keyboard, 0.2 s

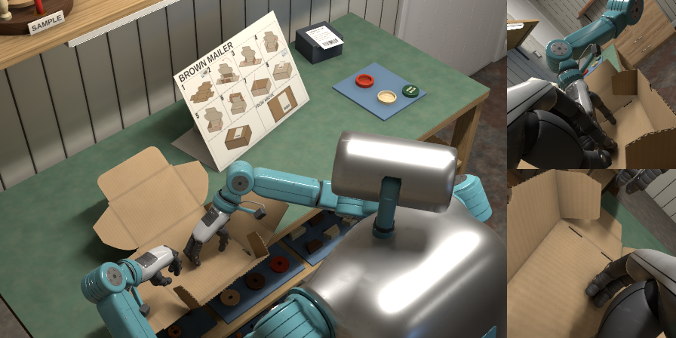R -119 1401 1152, 0 100 1, -83 0 -56, 55, tips 15 12 124, 21 84 125, 4 79 125. L -195 1305 1012, 22 93 31, -55 37 -75, 9, tips 15 -35 124, 21 -59 125, 4 -59 125. Base. Camera 2197, 0 69 72, 100 1 0

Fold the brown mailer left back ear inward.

R> x2 thumb 0 -1 0 index 0 1 0
